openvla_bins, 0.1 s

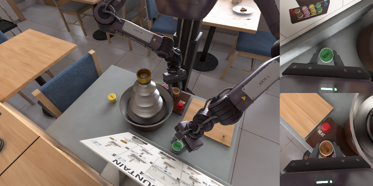R 199 -5 798, 19 87 46, -95 27 -12, 41. L 163 240 637, -31 71 64, -39 -71 59, 42. Base. Camera 1455, -8 -61 -79

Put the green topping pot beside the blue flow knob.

128 128 128 128 128 128 128 128 125 124 128 128 128 86 128 128 128
